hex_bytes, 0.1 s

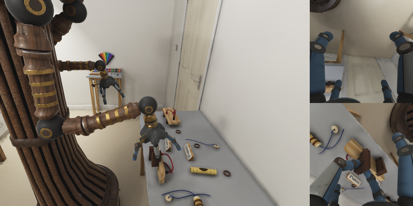R 48 606 634, 20 98 3, -15 0 99, 15, tips 0 -16 178, 115 0 177, 0 18 179, -115 0 177. L -332 594 1296, 19 94 28, -93 8 37, 195, tips 0 110 179, 110 0 179, 0 -110 179, -110 0 179. Base. Camera 757, 3 45 89, 100 -6 0

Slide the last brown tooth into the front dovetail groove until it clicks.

8247FC8787ED800821FF7800800800800800800800800800800800800800800800800800800000800800800800800800800800800800800800800800800
